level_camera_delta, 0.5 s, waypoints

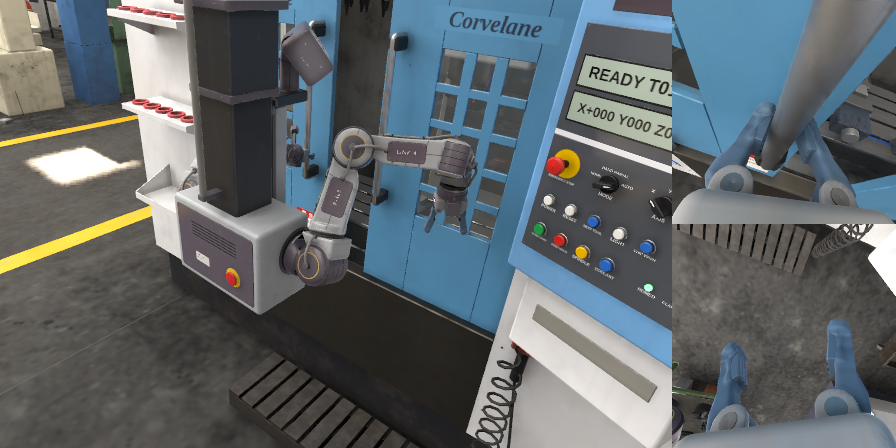R 302 536 986, 4 100 8, 100 -4 -6, 72. L -66 610 1629, 43 34 84, 89 1 -46, 15. Base. Camera 1039, 3 48 88, 100 -6 0

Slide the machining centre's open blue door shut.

R502500498500500500500 L623500406499503499485 B500500500
